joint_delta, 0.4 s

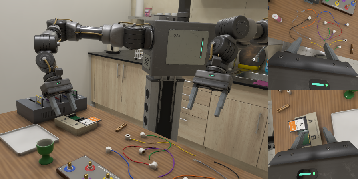R joints 83 114 -95 113 -50 20 -125, 301 -576 73, 45 36 -82, 62 -78 0, 65. L joints 99 -6 -90 78 -65 -8 -58, 577 -150 165, 32 -39 -86, -78 -62 0, 77. Torso joints 663. Camera 1181 -541 414, -93 25 -28, 24 97 5

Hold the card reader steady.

R500465430496569463507500
